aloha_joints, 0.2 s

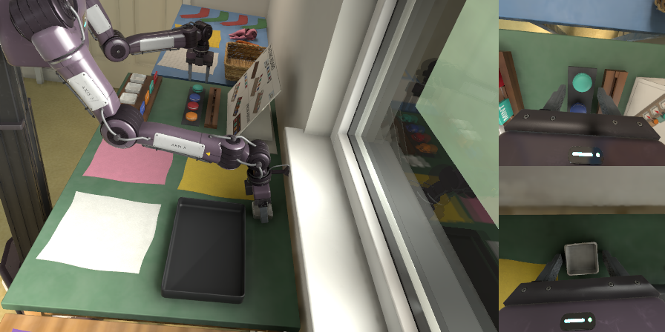R joints 28 7 14 59 -6 -73 -1, 627 -363 20, 25 -4 -97, -16 -99 0, 78. L joints 22 8 14 75 20 -98 -140, 539 393 69, 0 -1 -100, 97 -25 1, 61. Torso joints 795. Base. Camera 246 -1150 846, 29 74 -61, 96 -25 16
[0.383, 0.146, 0.243, 1.308, 0.341, -1.717, -2.438, 0.56, 0.480, 0.127, 0.237, 1.029, -0.098, -1.268, -0.009, 0.71, 0.795, 0.000, 0.000, 0.000]

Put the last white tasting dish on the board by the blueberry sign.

[0.383, 0.146, 0.243, 1.308, 0.341, -1.717, -2.438, 0.56, 0.480, 0.127, 0.237, 1.029, -0.098, -1.268, -0.009, 0.68, 0.795, 0.000, 0.000, 0.000]
